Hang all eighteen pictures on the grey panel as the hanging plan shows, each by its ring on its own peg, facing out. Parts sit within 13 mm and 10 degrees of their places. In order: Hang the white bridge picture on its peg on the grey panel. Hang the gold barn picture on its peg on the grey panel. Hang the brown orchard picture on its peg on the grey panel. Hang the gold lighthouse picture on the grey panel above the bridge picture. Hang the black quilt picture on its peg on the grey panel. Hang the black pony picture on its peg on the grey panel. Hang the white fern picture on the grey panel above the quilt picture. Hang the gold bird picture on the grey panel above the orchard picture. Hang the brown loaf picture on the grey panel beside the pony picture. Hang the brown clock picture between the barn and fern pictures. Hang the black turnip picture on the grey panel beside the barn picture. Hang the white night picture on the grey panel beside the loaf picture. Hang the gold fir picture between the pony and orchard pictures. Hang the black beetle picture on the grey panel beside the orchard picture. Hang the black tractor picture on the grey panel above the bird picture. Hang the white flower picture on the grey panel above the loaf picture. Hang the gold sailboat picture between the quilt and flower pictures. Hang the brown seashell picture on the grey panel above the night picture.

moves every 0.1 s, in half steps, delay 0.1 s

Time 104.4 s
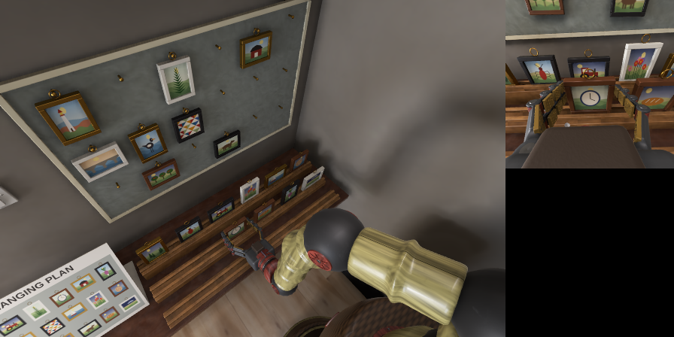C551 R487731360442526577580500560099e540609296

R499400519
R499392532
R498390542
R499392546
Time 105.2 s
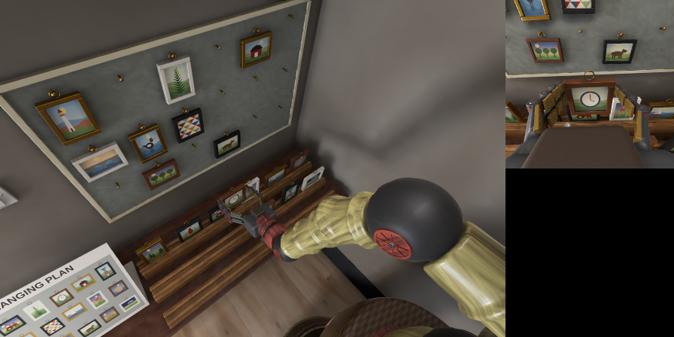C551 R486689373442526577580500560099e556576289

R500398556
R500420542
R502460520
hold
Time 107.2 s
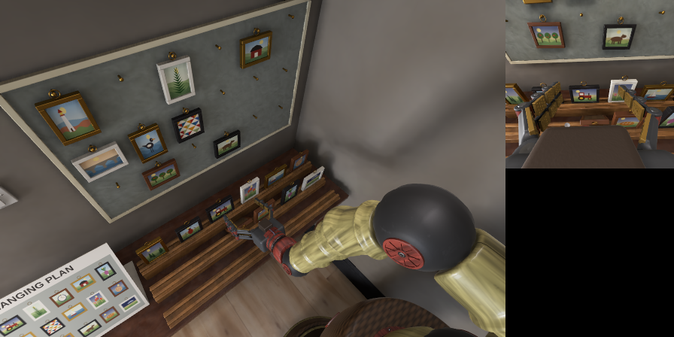C551 R493701361443534575579500561116e555578287

R506602477493498496500
R504588480
R506568484
R505544488
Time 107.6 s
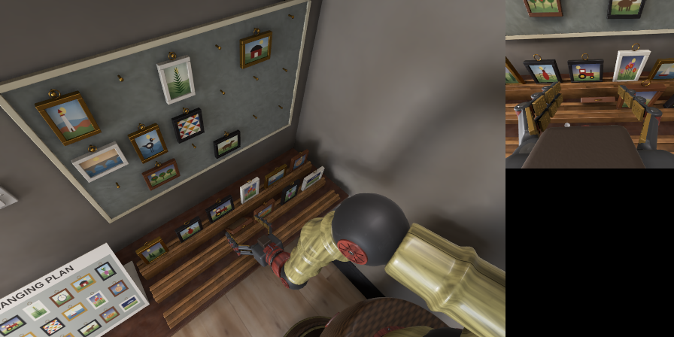C551 R493723356443538573579500561116e546594293

R502522493
R503508497
hold
hold
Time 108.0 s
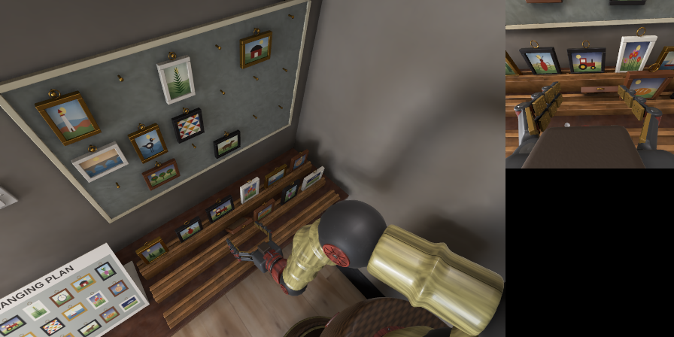C551 R493730355443538573579500562116e544600295

hold
R512494505
R525492513
R546488530503502503500
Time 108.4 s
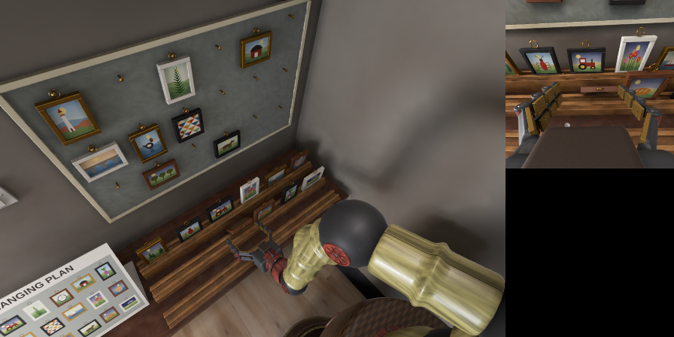C551 R494730355443539573579500562116e545600295

R565484543508502506500
R582480551511502507500
R587478555511502509500
R579482549511502509500
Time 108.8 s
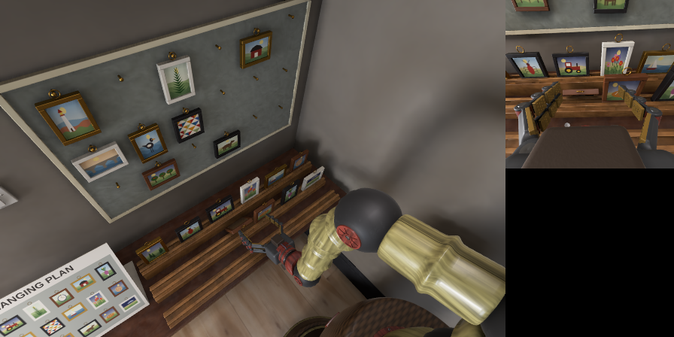C551 R507727364443534575579500561116e554601302

R564486541508502506500
R544488529505502503500
R528490517502502501500
R514494506
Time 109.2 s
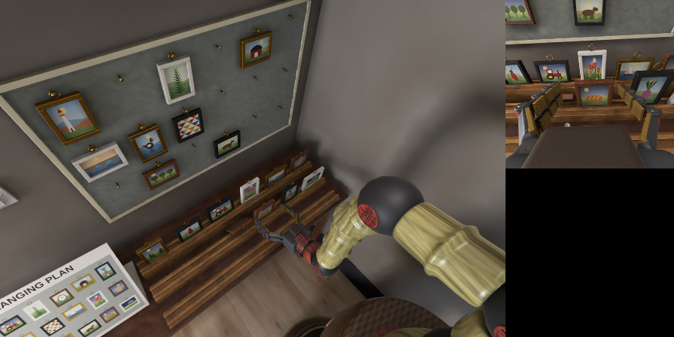C551 R520725373442527577580500561116e566603309

hold
hold
hold
hold
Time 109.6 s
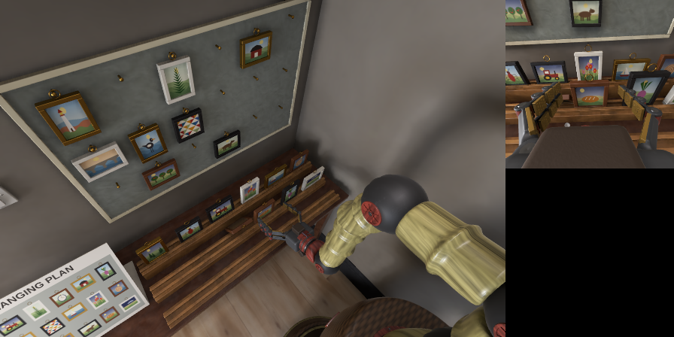C551 R522724374442526577580500560116e567603310

hold
R499496498
hold
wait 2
R495508506
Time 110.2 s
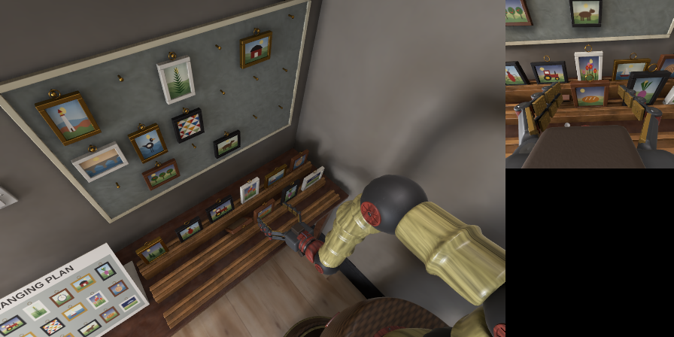C551 R522724374442526577580500560116e567603310

R489518514
R484528524
R481530529
R483524526
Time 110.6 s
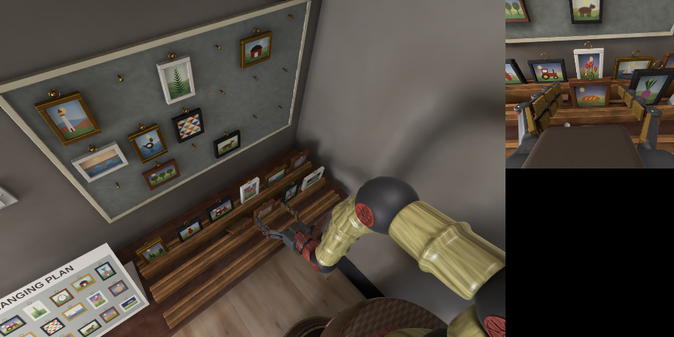C551 R520728377442526577580500560116e565607312

R485514519500500500472
R493504511
R497498503
R500496500
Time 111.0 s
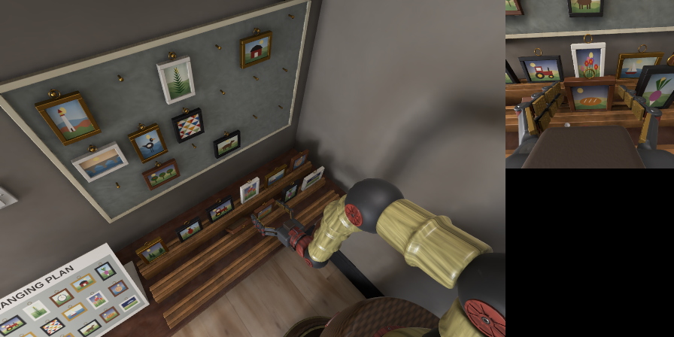C551 R516732381442526577580500560116e563611314

hold
hold
hold
hold
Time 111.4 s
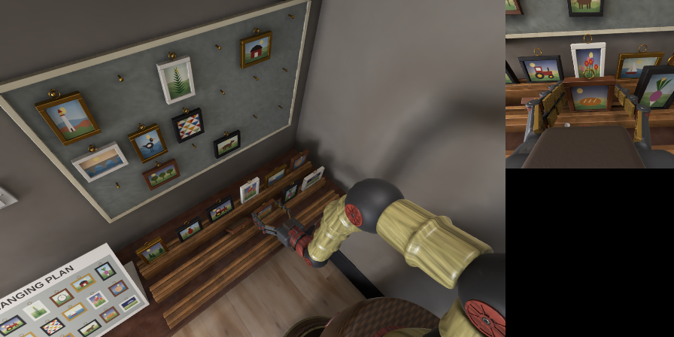C551 R516732381442526577580500560099e563611314

hold
R502484499
R502468499
R500440500
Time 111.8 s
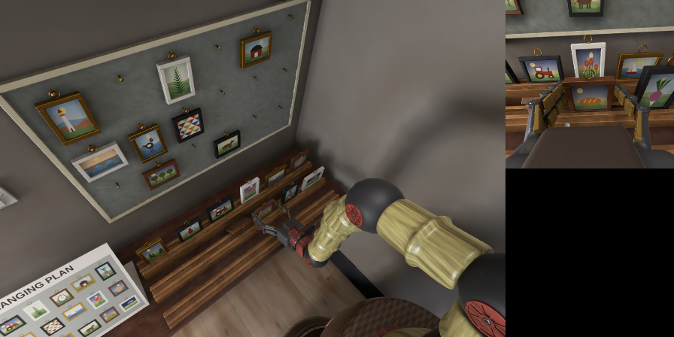C551 R516732381442526577580500560099e563610314

R501416502
R501396510
R504388520
R505388536
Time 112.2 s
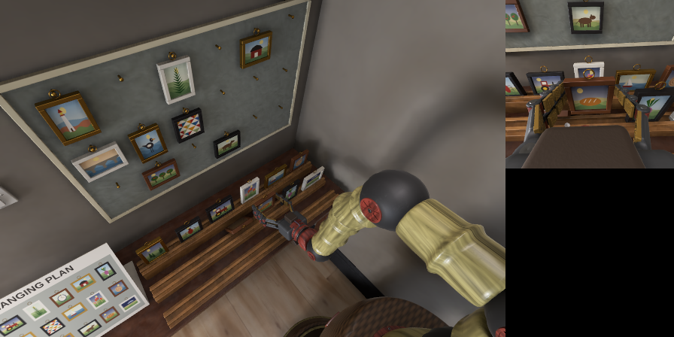C551 R516716382442527577580500560099e566596308

R505394551
R506406569
R506418582
R503436595
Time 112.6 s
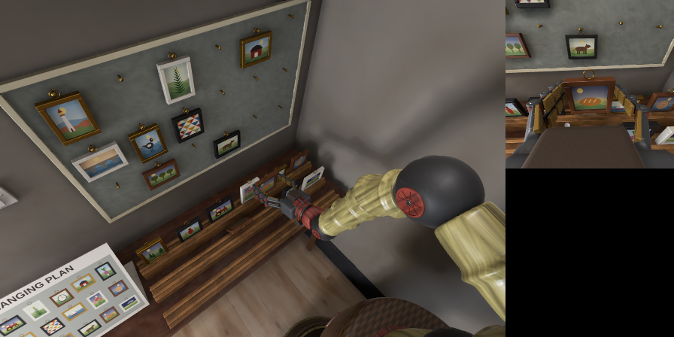C551 R517694392442526577580500560099e572580302

R502450604
R498468607
R495480610
R489494610
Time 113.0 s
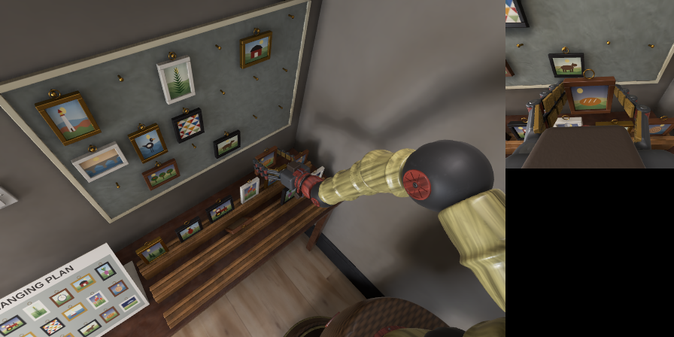C551 R517684414442526577580500560099e574578308

R486502606
R483508591
R484508572
R487506546
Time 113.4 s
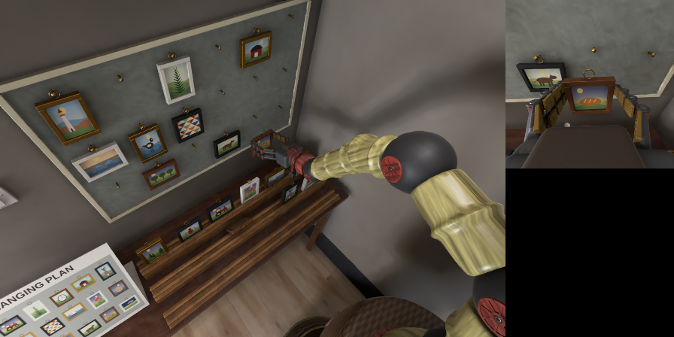C551 R514685437442526577580500560099e573585320

R491502526
R496500507
R498496501
hold
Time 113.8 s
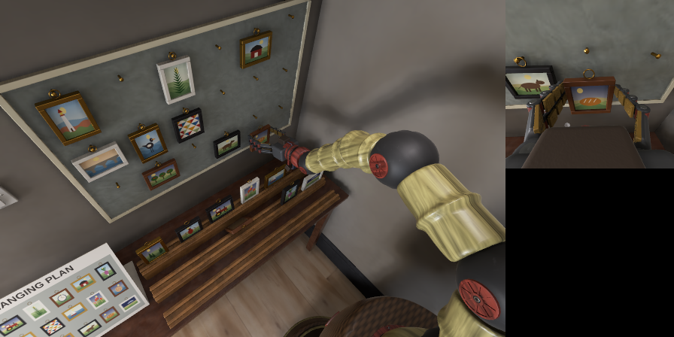C551 R512687445442526577580500560099e571590325

hold
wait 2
R499494496
R498494494
hold
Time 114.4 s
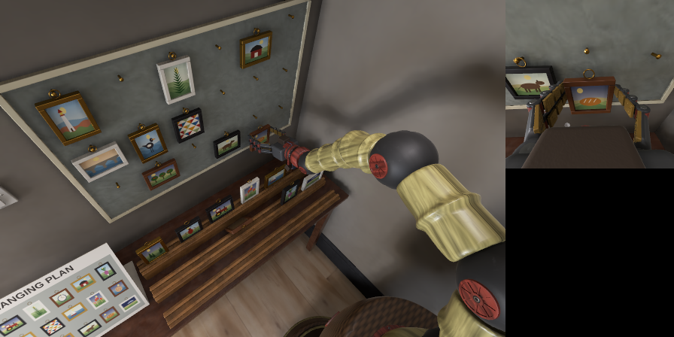C551 R512686445442526577580500560099e571590325

hold
hold
R498486501
R495474504
R492462507
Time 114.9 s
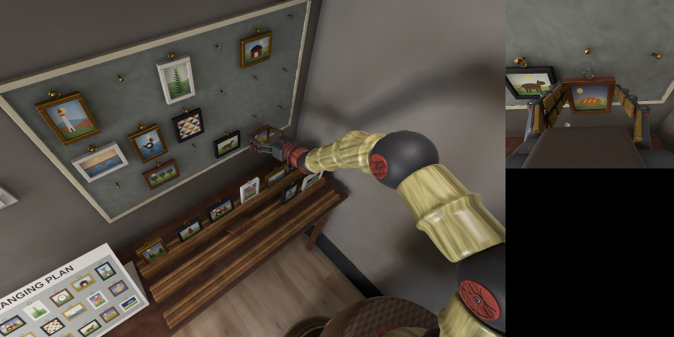C551 R511686445442526577580500560099e571589324

R490460509
R488466510
R489476512
R488488514
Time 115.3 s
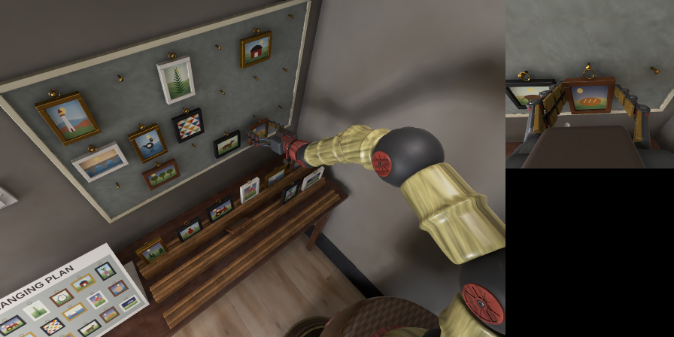C551 R509679447442526577580500560099e571586323

R488496514
R489500512
R492500509
R497502503
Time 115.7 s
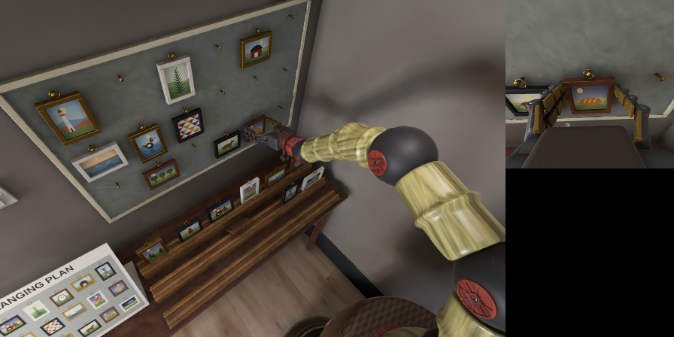C551 R506678451442526577580500560099e569587325

R499502498
hold
hold
R501498496500500500512
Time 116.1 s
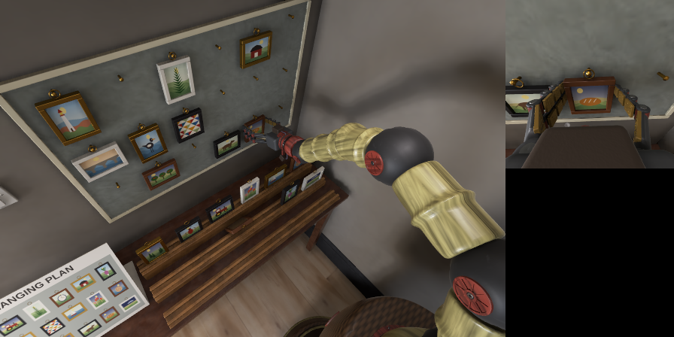C551 R506679451442526577580500560099e569588326

hold
hold
hold
hold
R499494498
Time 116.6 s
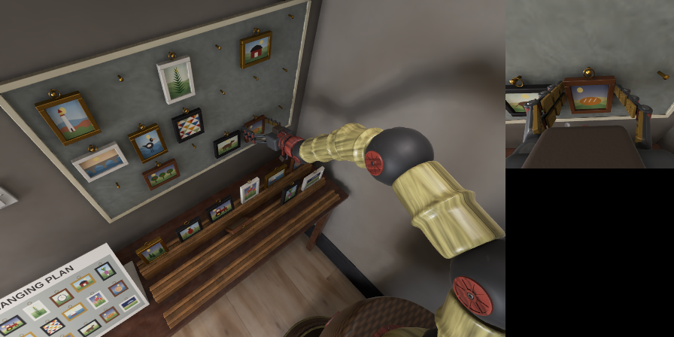C551 R506680451442526577580500560106e569589326

hold
hold
R501496496
R507496489
R514496477
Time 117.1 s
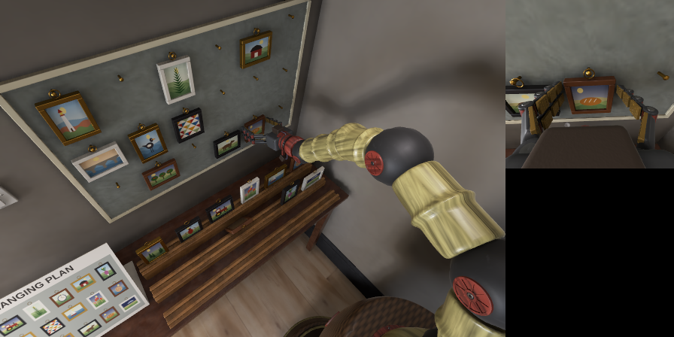C551 R506679451442526577580500560111e569588326

R527496457
R536498439
R534510419
R522520406500500500505
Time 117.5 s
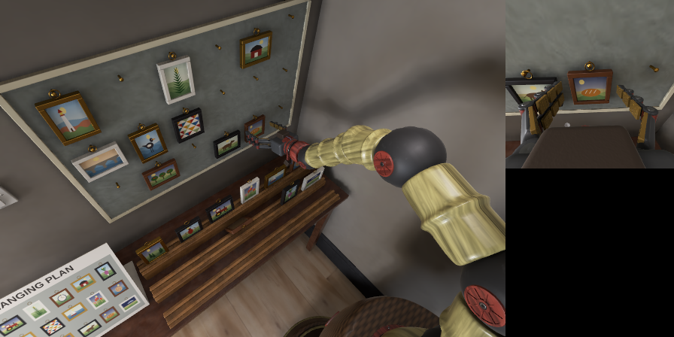C551 R511680443442526577580500560111e572585321

R510532399
R501538399499500498500
R496542401497500497500
R491544400493500496500
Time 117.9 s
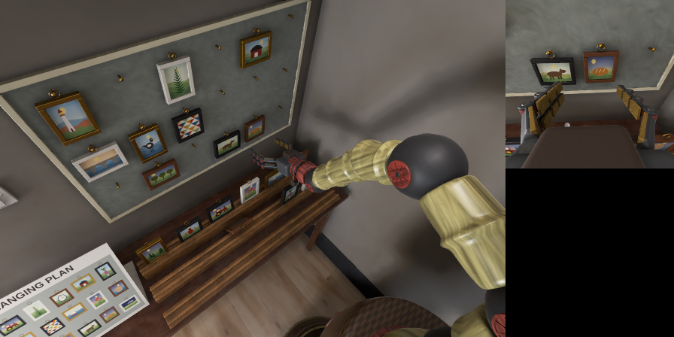C551 R515686423443527577580500560111e573581313

R487548402490500495500
R486548404489498493500
R485550406489498491500
R481552408489500491500
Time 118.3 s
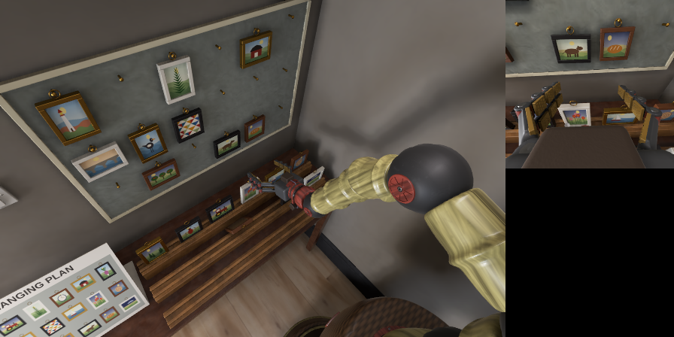C551 R512697403444534575580500560116e570580307

R479556408489500491500
R478554411489500493500
R476556413489500493500
R475558416489500493500
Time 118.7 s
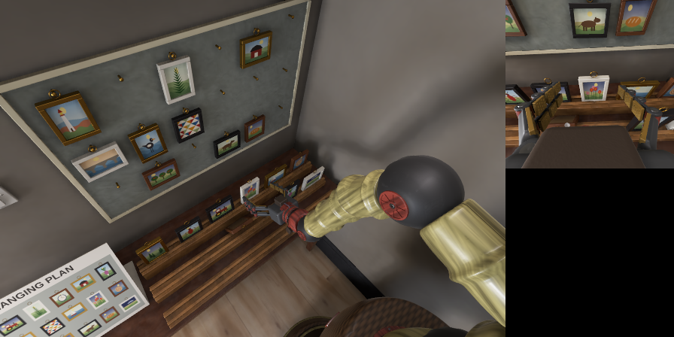C551 R508709383447543573581500559116e563581302

R474562420489500493500
R473560424492500494500
R475554438
R479546452498498499500
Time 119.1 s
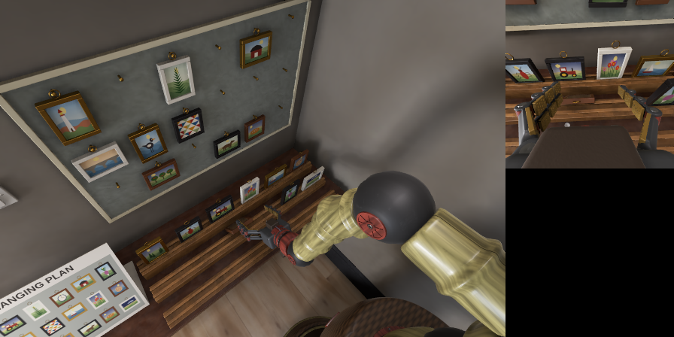C551 R502722366450551570581499559116e554586298

R486530469
R493516483
R500506492
R501500498
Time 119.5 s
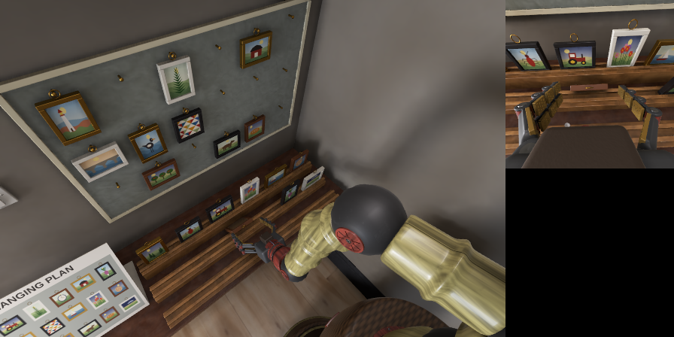C551 R498730359450552569581499559116e548592297

hold
hold
hold
Re510502493
R505496503
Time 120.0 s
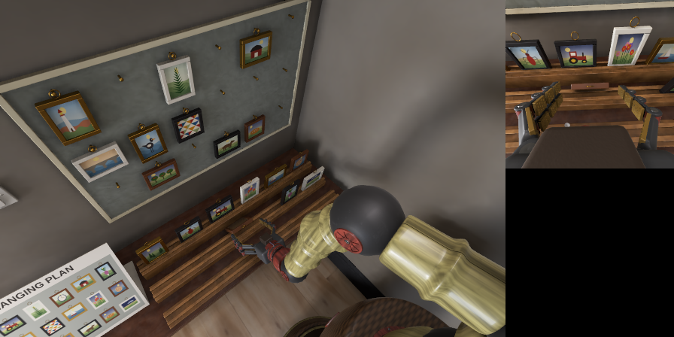C551 R498731359449552569580500559116e547592297

hold
hold
hold
R499504504
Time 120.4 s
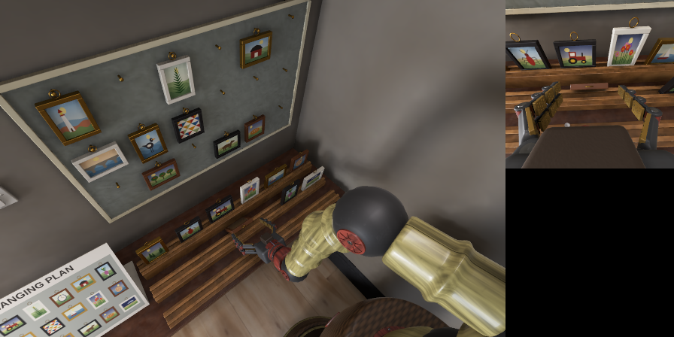C551 R498731359449552569580500559116e548593296

R495514510
R489524518
R483530526
R480530531
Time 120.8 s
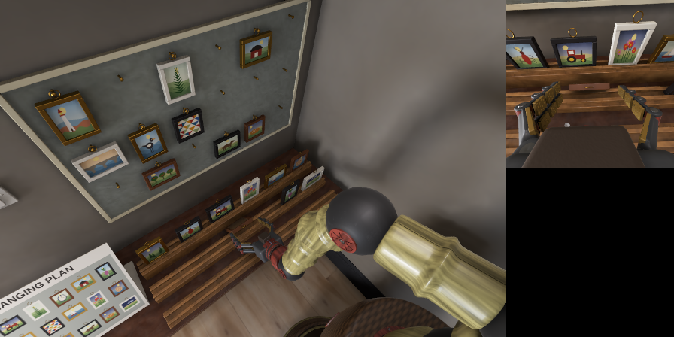C551 R497734361449552569580500559116e547596298

R480526531498500501470
R486516523
R492508515
hold
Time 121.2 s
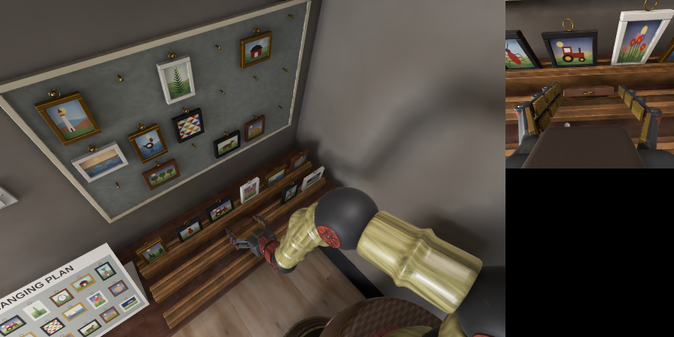C551 R492740368449552569581500559116e544602302

hold
R502496499
hold
hold
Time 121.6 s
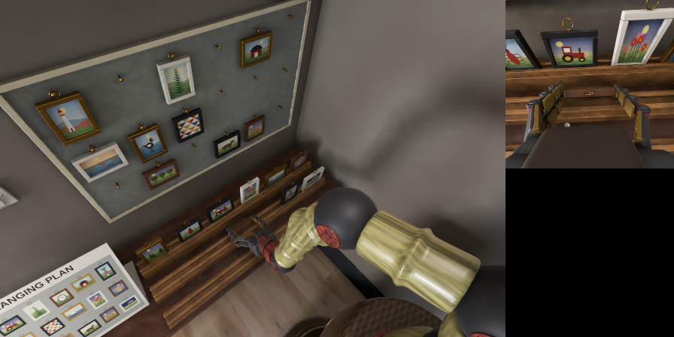C551 R492741368449552568580500559099e544603303

hold
hold
Re510512485
hold
